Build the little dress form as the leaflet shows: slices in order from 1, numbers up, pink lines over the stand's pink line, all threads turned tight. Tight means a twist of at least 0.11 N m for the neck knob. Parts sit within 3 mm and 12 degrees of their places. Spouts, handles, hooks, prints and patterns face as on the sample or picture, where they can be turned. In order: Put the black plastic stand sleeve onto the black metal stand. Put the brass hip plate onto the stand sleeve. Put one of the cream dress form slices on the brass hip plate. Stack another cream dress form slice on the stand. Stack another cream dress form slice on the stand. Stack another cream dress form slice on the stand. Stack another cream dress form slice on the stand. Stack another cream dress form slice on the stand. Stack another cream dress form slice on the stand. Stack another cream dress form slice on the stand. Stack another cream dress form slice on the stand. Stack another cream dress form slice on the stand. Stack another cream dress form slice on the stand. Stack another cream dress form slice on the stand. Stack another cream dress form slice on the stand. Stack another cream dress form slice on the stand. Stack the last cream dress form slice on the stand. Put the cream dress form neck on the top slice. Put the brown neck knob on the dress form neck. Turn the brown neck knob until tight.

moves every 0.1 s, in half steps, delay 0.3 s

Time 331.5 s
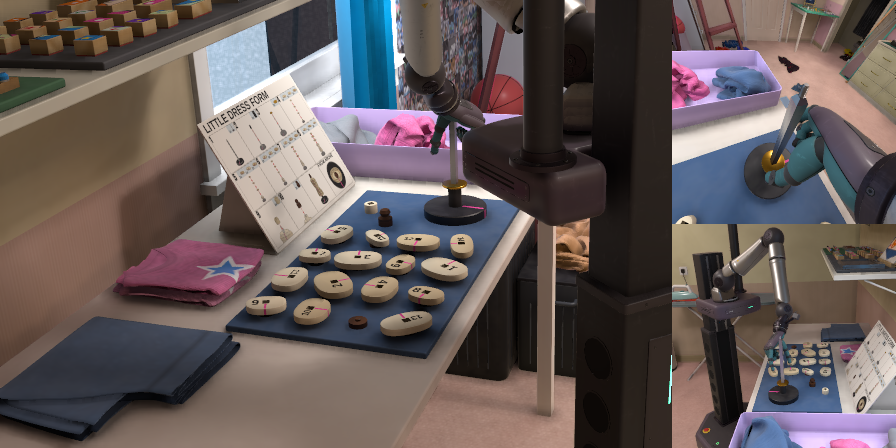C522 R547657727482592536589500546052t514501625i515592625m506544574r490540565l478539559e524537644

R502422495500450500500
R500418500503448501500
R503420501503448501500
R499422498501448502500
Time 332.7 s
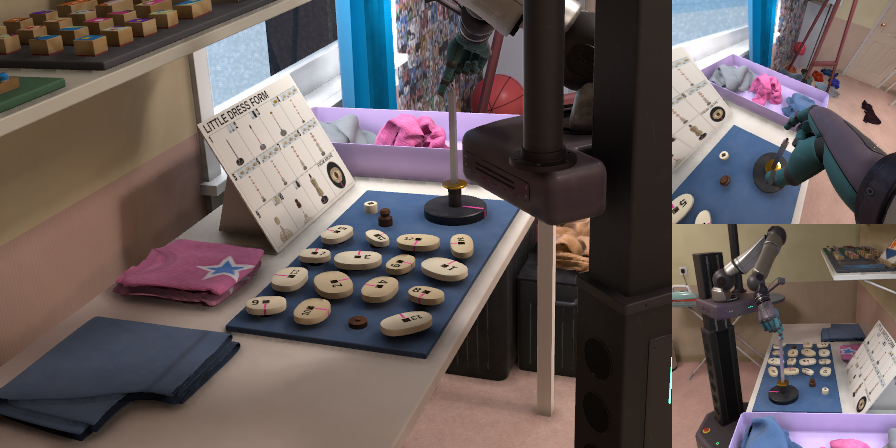C522 R541625723461592510524500597052t514501625i515592625m506544574r490540566l479539559e515537626

R443528474501448502500e498516523
R450534468500448500500e498518528
R456540463500448500500e497522530
R465544459500448500500e496526533
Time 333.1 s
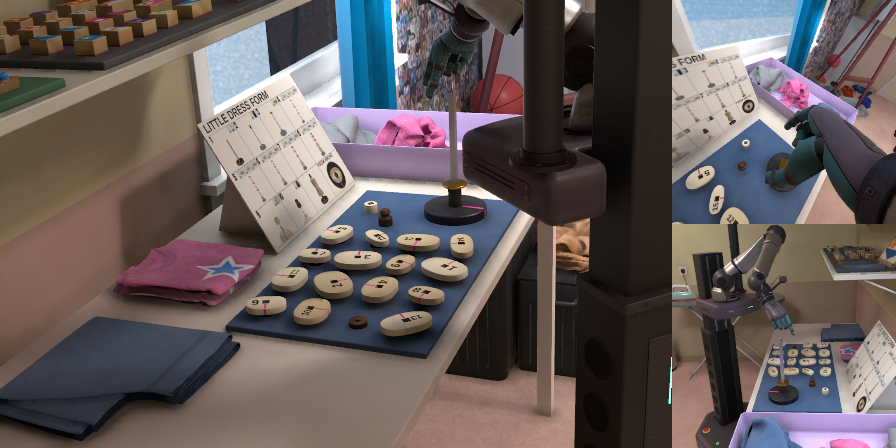C522 R531627718460591498495500600052t514501625i515592625m506544574r490540566l479539559e515538628

R472546456499448503500
R481548451498448501500
R488548451498448501500
R494548450500448500500
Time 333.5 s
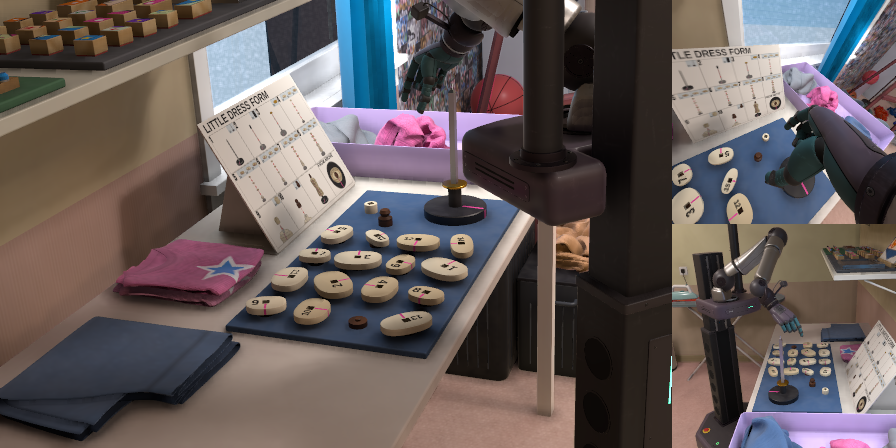C522 R524634712462592487467500594052t514501625i515592625m506544574r490540566l479539559e514542632

R496550449501448502500e496538539
R500548449501450502500e496540537
R501550446500450500500e494544534
R504548447500450500500e497540532
